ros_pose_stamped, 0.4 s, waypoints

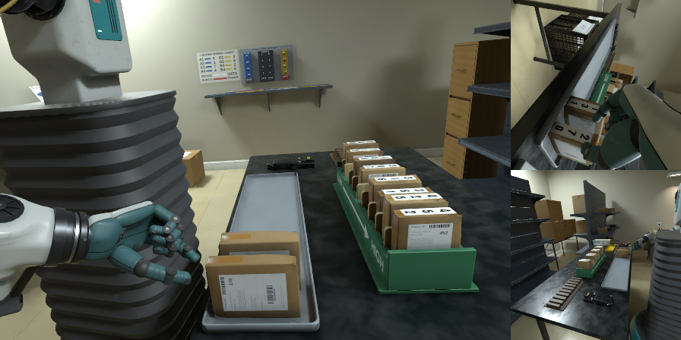R 349 -317 836, 83 15 -53, -18 98 0, 18, tips 15 23 124, 15 71 125, 7 43 74, -10 40 66, -22 39 59. Base. Camera 560 -662 1093, -26 91 -31, 97 25 -9
pose: {position: {x: 0.3490, y: -0.3173, z: 0.8363}, orientation: {x: -0.078, y: 0.871, z: 0.045, w: 0.483}}
gripper: {position: 0.0185}
thumb: {thumb_x: 0.0148, thumb_y: 0.0235, thumb_z: 0.1241}
index: {index_x: 0.0152, index_y: 0.0706, index_z: 0.1251}
middle: {middle_x: 0.0066, middle_y: 0.0433, middle_z: 0.0740}
ring: {ring_x: -0.0096, ring_y: 0.0403, ring_z: 0.0659}
little: {little_x: -0.0216, little_y: 0.0387, little_z: 0.0593}
base: {forward: 0.0000, left: 0.0000, turn_left: 0.000}

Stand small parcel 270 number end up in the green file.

pose: {position: {x: 0.3784, y: -0.3128, z: 0.8062}, orientation: {x: -0.072, y: 0.872, z: 0.045, w: 0.482}}
gripper: {position: 0.0186}
thumb: {thumb_x: 0.0151, thumb_y: 0.0236, thumb_z: 0.1249}
index: {index_x: 0.0153, index_y: 0.0705, index_z: 0.1255}
middle: {middle_x: 0.0065, middle_y: 0.0433, middle_z: 0.0741}
ring: {ring_x: -0.0097, ring_y: 0.0403, ring_z: 0.0655}
little: {little_x: -0.0213, little_y: 0.0390, little_z: 0.0595}
base: {forward: 0.0000, left: -0.0001, turn_left: 0.000}
